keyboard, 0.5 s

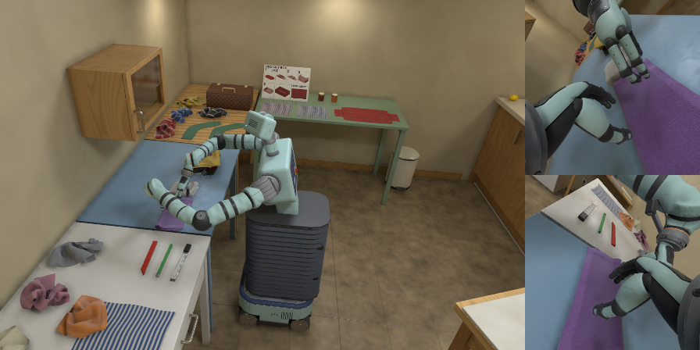R -353 1148 1556, -3 100 -5, -46 -5 -89, 54, tips 12 6 104, 18 72 106, 3 73 106. L -444 1154 1505, 0 100 5, 6 5 -100, 53, tips 13 -6 104, 18 -72 105, 3 -72 105. Base. Camera 1227, 3 54 84, 100 -5 0

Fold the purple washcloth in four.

R> a2 f16 s14 i1 q10 L> f20 w14 e5
